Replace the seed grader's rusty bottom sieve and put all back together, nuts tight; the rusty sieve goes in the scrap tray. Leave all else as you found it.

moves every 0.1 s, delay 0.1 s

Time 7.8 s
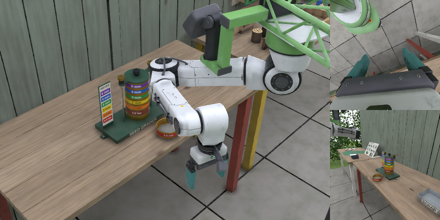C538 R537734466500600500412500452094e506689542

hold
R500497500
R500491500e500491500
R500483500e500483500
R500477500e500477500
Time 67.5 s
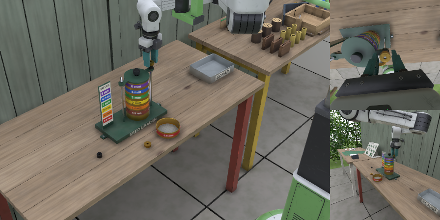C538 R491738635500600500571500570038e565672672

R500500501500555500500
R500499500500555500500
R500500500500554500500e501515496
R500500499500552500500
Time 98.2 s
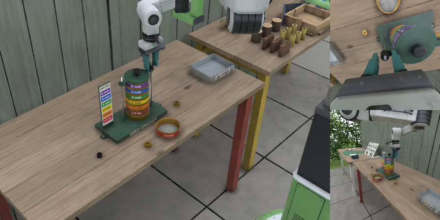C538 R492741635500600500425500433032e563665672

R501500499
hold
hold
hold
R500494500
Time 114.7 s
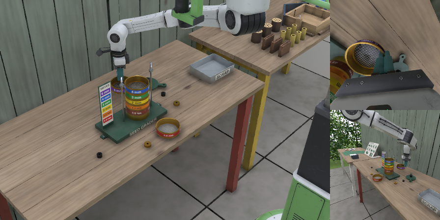C538 R454781667500600500481500598004e531691655

R502530499
R501520499
R501512499
R500506499
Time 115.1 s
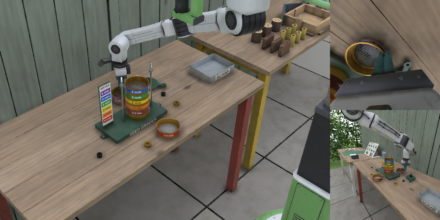C538 R455793667500600500482500598004e527698649

R500504500
hold
hold
R500500500
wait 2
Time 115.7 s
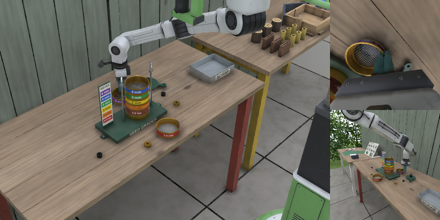C538 R455794667500600500482500598004e527699648

hold
R500499500
hold
hold
hold
R500499500500500500516
R500500500
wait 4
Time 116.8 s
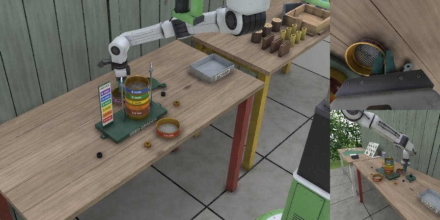C538 R455794667500600500482500598015e526699648

hold
R501494499
R501485499
R502473496
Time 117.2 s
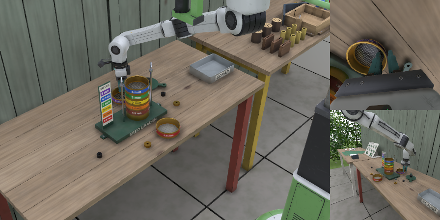C538 R455792666500600500482500598020e527698649

R506462489500498500500
R510455482500496500500
R512452478500495500500
R513452475500494500500
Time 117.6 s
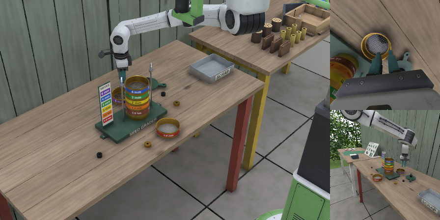C538 R458776661500600500478499598020e535691657

R514453473499493500500
R515456470499493499500
R515458467499493499500
R516464465499494500500
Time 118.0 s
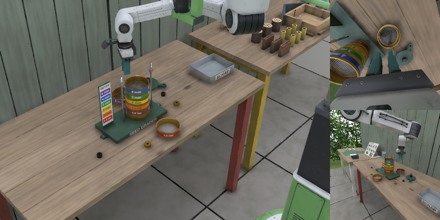C538 R464756649500600500468500595020e543680665

R516472465500494500500
R514485469500494499500e503496502
R511500474499495499500
R507512483499497500500
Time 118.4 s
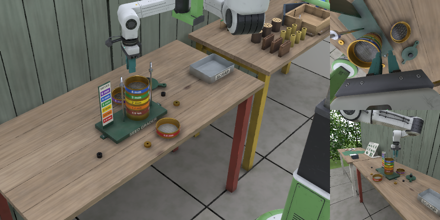C538 R471747635500600500460500592020e546674667

R503520493500498500500
R500520499
R499514500500499500480
R500507500
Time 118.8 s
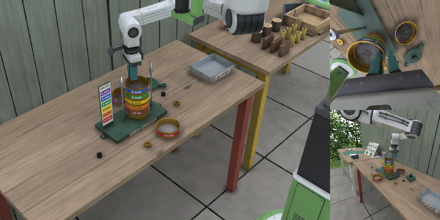C538 R472754632500600500458500591020e546678666

R500503500
hold
hold
hold
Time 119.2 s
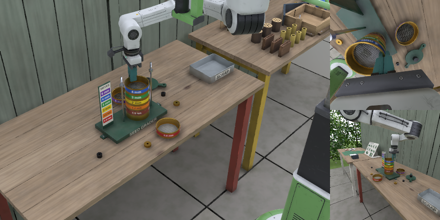C538 R472756632500600500457500590005e545680666

hold
hold
R500493500
R500487501
R498483505500502500500
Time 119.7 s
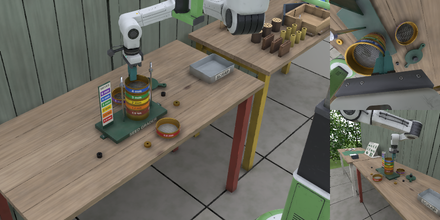C538 R472754632500600500457499590004e545679666

R495482510499503499500
R490484520499504499500
R485488529500505500500
R482494536500505500500
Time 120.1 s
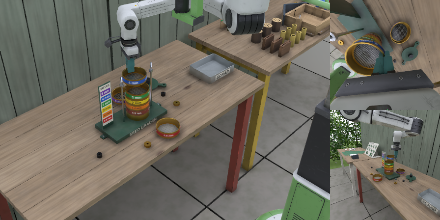C538 R469747639500600500462500592004e545675667

R480500539500506500500
R480508539500506501500
R482517535501506501500
R485527529501506500500
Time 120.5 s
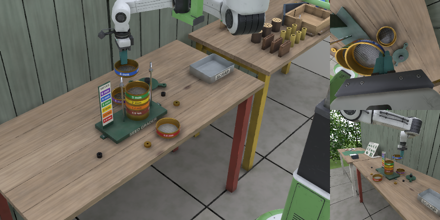C538 R460749655500600499470501595004e541674666

R489536524500505500500
R493542518500504500500
R496546512501504501500
R498546507501504501500
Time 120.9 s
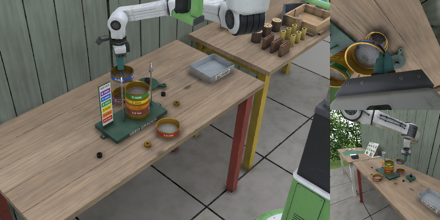C538 R455765665500600500477501597004e535682661

R500543504500503500500
R500534501500502500500
R501525500500502500500
R501516500
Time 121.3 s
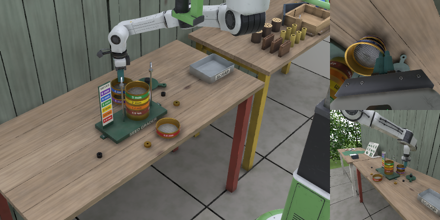C538 R455782667500600500482500598004e531691655

R500511500
R500507500
R501506499
R500504499
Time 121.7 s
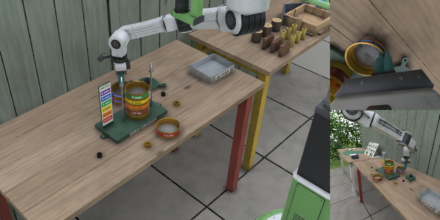C538 R455787667500600500482500598004e529694653

R500502500
hold
hold
R500501500500500500516
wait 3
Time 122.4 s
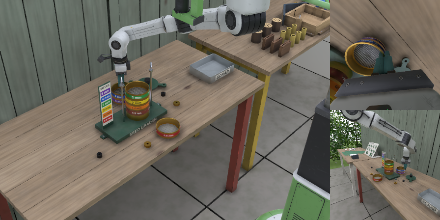C538 R455787667500600500482500598004e529695652

hold
hold
R501495500
R501486500
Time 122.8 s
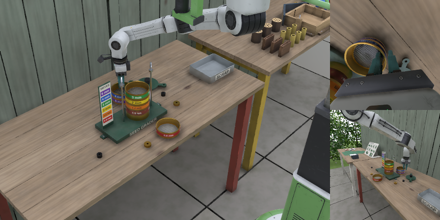C538 R455788667500600500482500598020e529695652

R501477497500499500500
R503472492500498500500
R507468486500497500500e517486515
R512465478500496500500e520485516
